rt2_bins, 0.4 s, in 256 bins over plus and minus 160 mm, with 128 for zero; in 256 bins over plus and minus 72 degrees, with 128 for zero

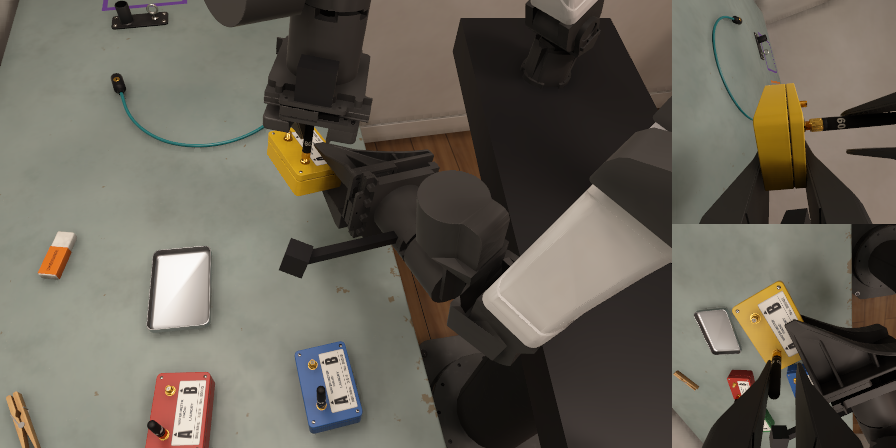R 389 -62 191, 14 19 -97, -98 16 -11, 22. L 385 -72 132, 43 -89 -13, -14 -20 97, 27. Camera 381 296 559, -2 -56 -83, -100 2 1

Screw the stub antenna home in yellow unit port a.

0 129 125 130 111 118 210 179 128 128 128 128 128 128 196
